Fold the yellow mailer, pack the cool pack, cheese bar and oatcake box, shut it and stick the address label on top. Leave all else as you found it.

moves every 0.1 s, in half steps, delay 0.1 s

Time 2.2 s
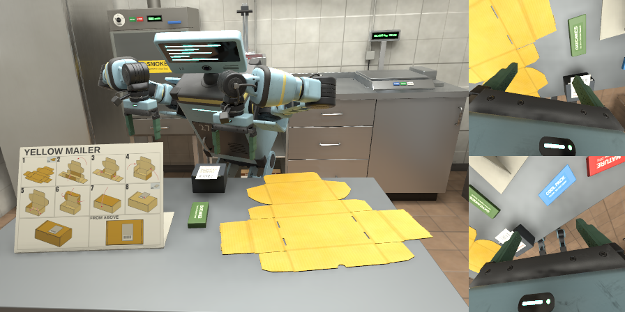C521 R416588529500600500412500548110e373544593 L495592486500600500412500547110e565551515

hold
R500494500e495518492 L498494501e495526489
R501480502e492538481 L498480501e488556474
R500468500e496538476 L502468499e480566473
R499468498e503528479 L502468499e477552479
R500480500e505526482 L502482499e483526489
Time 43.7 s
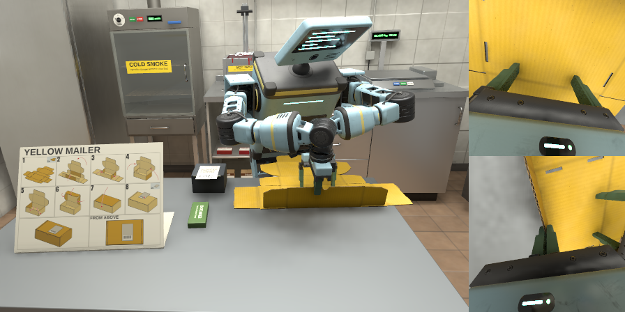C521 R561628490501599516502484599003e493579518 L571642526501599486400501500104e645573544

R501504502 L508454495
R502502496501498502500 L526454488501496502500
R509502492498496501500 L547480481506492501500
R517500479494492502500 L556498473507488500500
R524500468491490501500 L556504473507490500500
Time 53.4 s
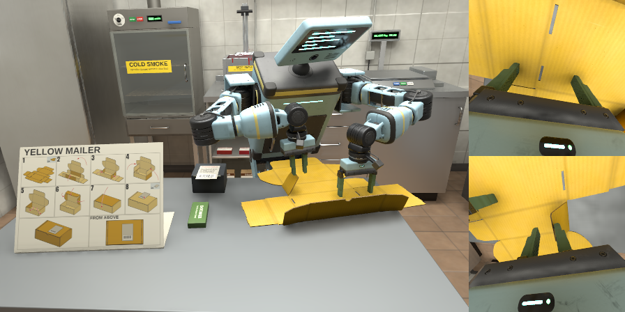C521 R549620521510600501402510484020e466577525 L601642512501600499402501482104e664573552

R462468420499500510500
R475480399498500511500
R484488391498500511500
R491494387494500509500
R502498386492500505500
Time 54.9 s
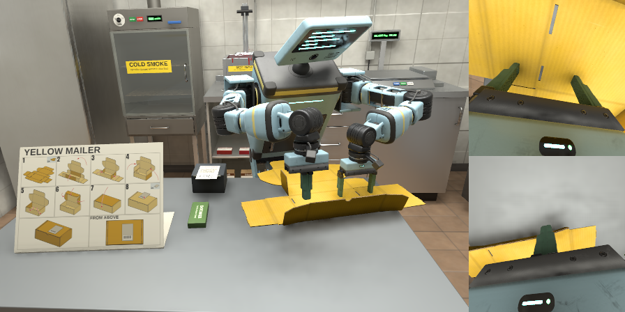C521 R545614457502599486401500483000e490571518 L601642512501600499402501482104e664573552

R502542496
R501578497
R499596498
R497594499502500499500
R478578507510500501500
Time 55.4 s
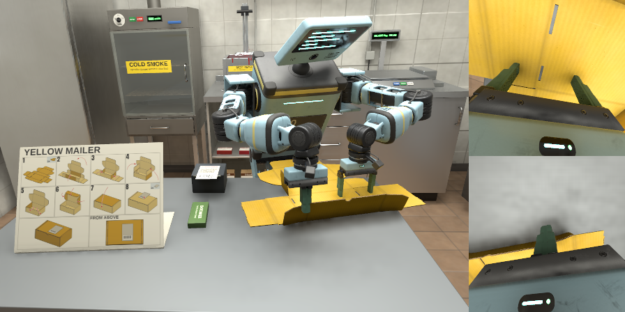C521 R545630457502599486401500483000e489580519 L601642512501600499402501482104e664573552

R460558516521500503500
R457534526529500505500
R465514535532500505500
R473504546524500504500
R478500557514500503500
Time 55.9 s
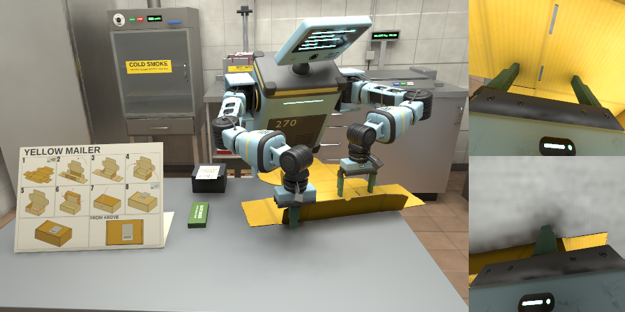C521 R536640464499600508401500484000e487583520 L601642512501600499402501482104e664573552

R487494564
R504488564498500501500e446492512
R523486561493500500500e459492510
R536486555489500498500
R553490544488500496500
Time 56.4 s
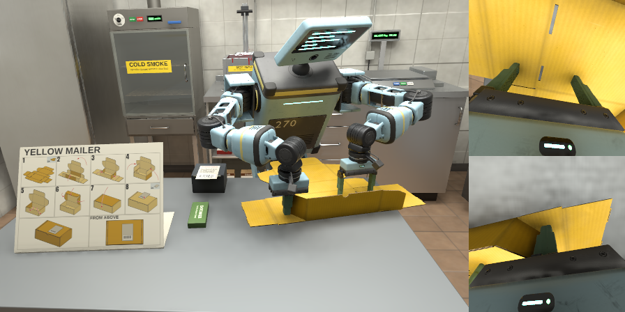C521 R537637481498600507401499484000e475583522 L601642512501600499402501482104e664574552

R561498532488500496500
R568506516488500493500
R569512500491500489500
R566514481493498486500
R559514466496498486500
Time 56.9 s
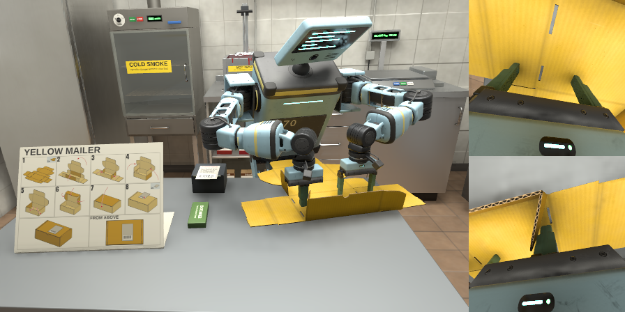C521 R553638486505600496401504483000e482585521 L601642512501600499402501482104e664574552

R546514461498500489500
R532506465499500491500
R503478493499500498500
R476446525499500506500
R461426532501500509500
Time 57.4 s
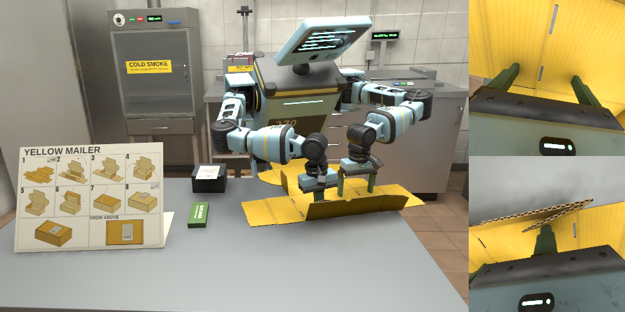C521 R560636481511599494402510483000e485583520 L601642512501600499402501482104e664574552

R459424522504500509500
R466430503504500509500
R477442484503502508500
R499464451498502504500
R516484423494500502500
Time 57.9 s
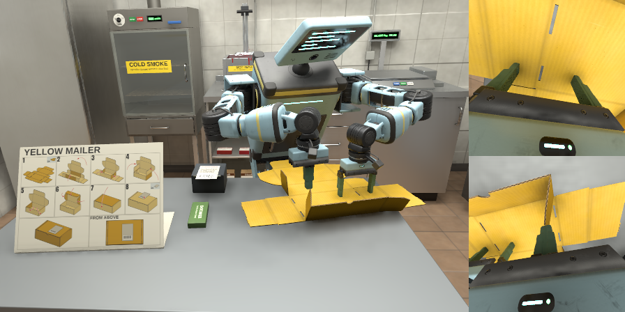C521 R552618483504600495401503484000e483574520 L601642512501600499402501482104e664574552

R524494408492500503500
R524496405491500501500
R524496405489500502500
R523502411489500502500
R518540443
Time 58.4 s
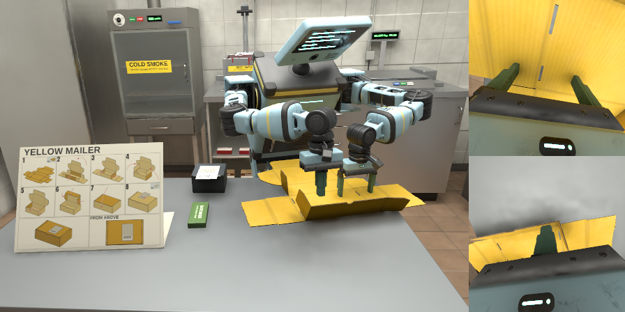C521 R558615459502599488401500484000e503571518 L601642512501600499402501482104e664574552

R507576478
R498576511
R495548529
R494518542
R493500548
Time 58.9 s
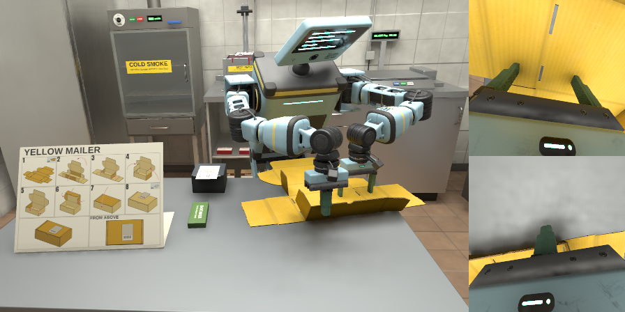C521 R559629459502599486401500484000e499578518 L601642512501600499402501482104e664574552

R491490551
R491490549
R495494529
hold
hold
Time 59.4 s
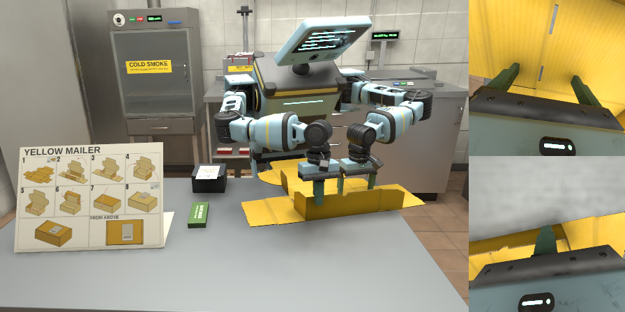C521 R557627470502599486401500484000e491578518 L601642512501600499402501482104e664574552

R486466493
R466434491504500499540
R444440513510500501540
R432472542517500503540 L500518500
R427498553517500503540 L500484500
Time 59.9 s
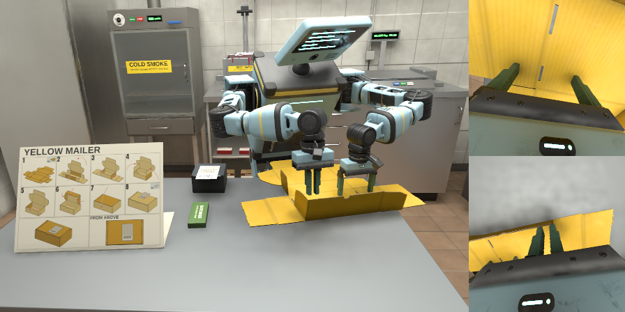C521 R549616472502600491401500484027e482573520 L601642512501600499402501482104e664574552

R435516550516500502540 L502444503499498503500
R460546533511500502540 L514420515
R485572514504500502538 L531428532499500506460
R499586503 L550460551498502508460
R501584497 L561486565499502510460
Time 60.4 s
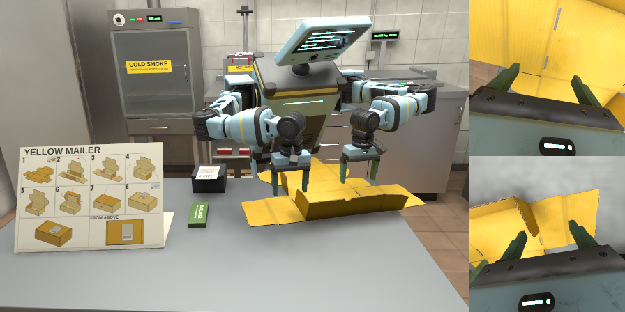C521 R537627481500600499401500484098e473580523 L605628516498600498402497482093e674567558

R500570500 L565504570499502510460e580504572
R500554500 L561516568499502510460e572510575
R500538500 L543542548500502507474e547520553
R500528500 L522564526
R500526500 L507562510
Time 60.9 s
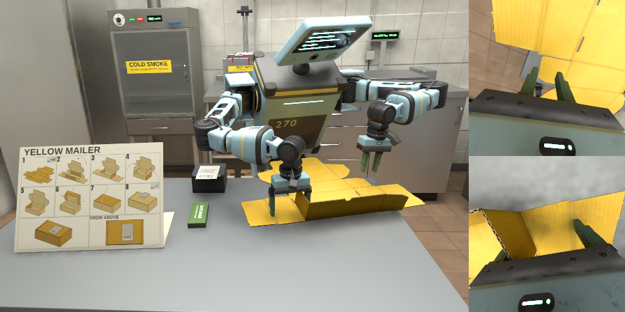C521 R538641481500600499401500484101e473585524 L620633532490599497402490484031e690571574

R497530499 L501548502
R497530499 L498536497
L498528497
L499516496
hold
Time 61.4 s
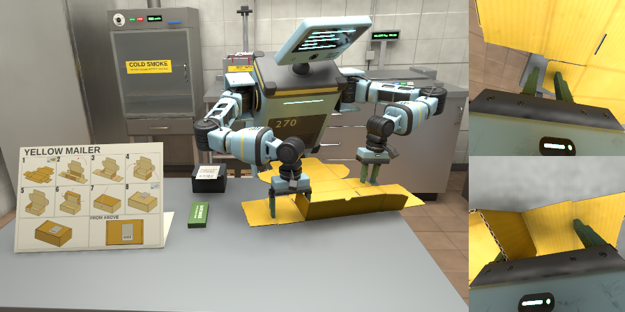C521 R538642481501600497401501484100e472586524 L620642533490599497402490484031e690575573

hold
L492508495
L484504498
L481502496
L483504497
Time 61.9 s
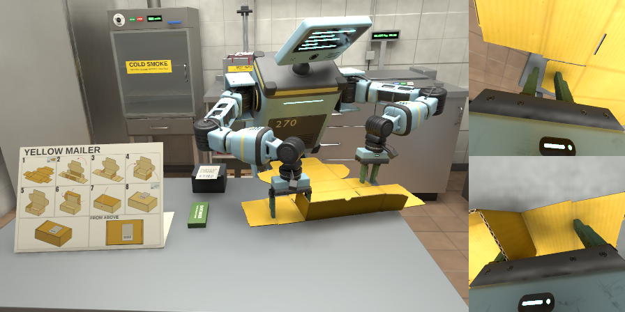C521 R538642481501600497401500484101e472586524 L618642534491600498402491484031e688575572

L487504494
L488502496
L490492495499500503500
L490480495499500506500
L488470493498500508500
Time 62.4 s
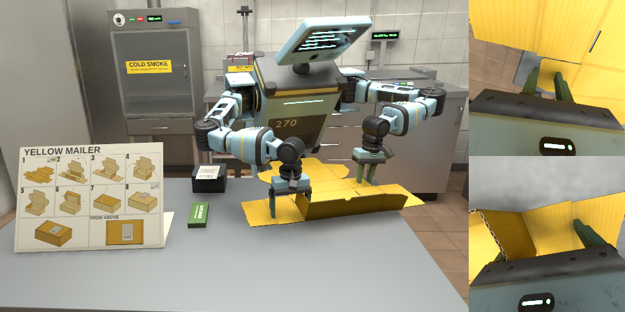C521 R538642481501600497401500483101e472586524 L616641534491600498402490484032e688575571

L485464491497500514500
L479458490497500517500
L471456488496500519500
L460456486495500522500e506488506
L450458485495502525500e499490498
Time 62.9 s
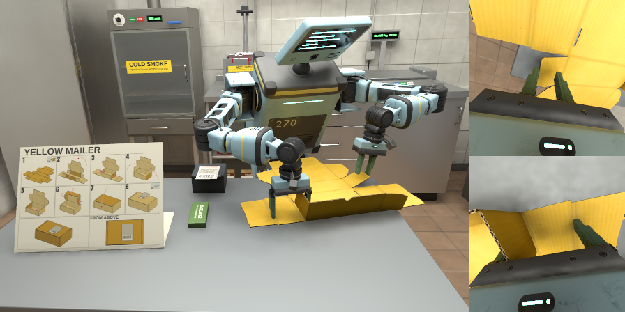C521 R538642481501600497401500483101e472586524 L612631533479598496404479483032e690572573

L439468483495502522500
L433480482496500519500
L430500481
L431518483501500504500
L438540485502500492500
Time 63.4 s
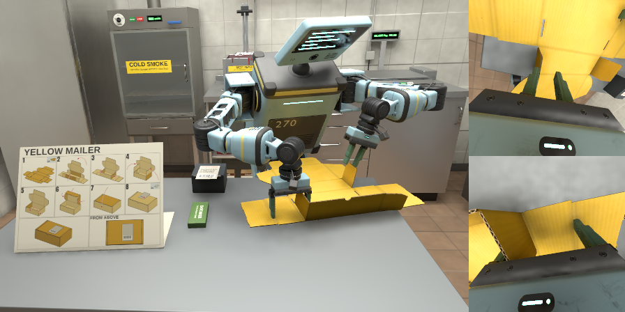C521 R538642481501600496401500483101e472586524 L597622530466594493408465484030e683571566

L448558486504500481500
L454558487502500475500e420498440
L462552489503500472500
L471550492504500476500
L482538495502500484500
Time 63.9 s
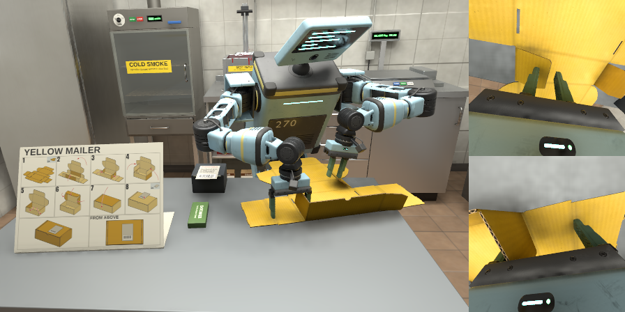C521 R538642481501600497401500483101e472586524 L584635528485599497403485483031e664572551

L503488498
L524438501
L545412504
L559416502502500499470
L565432486502500496500e542458532
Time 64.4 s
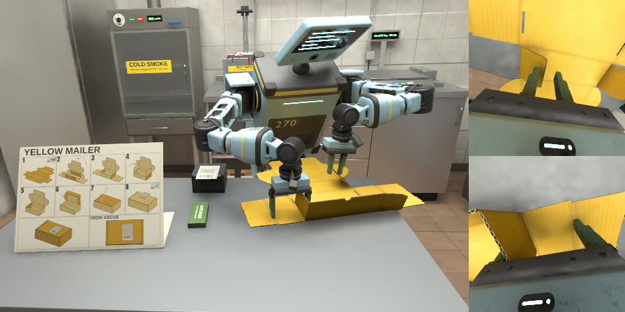C521 R538642481501600497401500483101e472586524 L590625529490599497402489483031e669565555

L567450464501502494500
L562468434502500492500
L557482412502500489500
L549490399502500489500
L544494395498500489500
